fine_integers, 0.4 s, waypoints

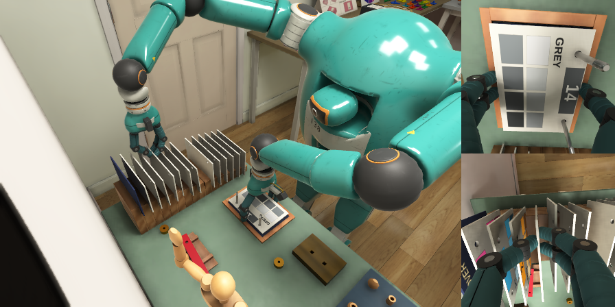R 542 -297 936, -1 0 -100, -100 1 1, 0, tips 0 -7 145, 12 6 146, -12 7 146. L 352 -43 783, 0 -1 -100, 100 1 0, 101, tips 0 61 145, 12 -58 146, -12 -58 146. Base. Camera 728 307 1472, -45 -58 -68, -78 62 -1
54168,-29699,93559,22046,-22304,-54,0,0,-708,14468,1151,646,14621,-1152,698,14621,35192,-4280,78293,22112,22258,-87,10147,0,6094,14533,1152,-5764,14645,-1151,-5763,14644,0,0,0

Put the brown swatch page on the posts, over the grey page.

54228,-28251,98889,22061,-22315,-41,0,0,1714,12948,1152,-1437,13541,-1151,-1229,13548,35203,-4284,78974,22214,22163,-83,10985,0,6543,14516,1151,-6298,14673,-1152,-6296,14673,-3,-1,0
